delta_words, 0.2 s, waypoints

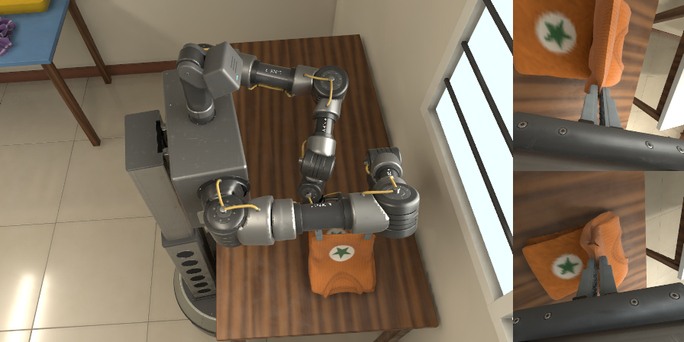R 296 1240 532, -7 94 -35, 3 -35 -94, 5. L 145 1239 530, 15 93 -35, -5 -35 -94, 5. Base. Camera 1427, -4 85 53, 100 4 0

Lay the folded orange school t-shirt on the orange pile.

R down 12 away 12 tipaway 0 open 1 L down 13 away 13 tipaway 0 open 1 B500500500
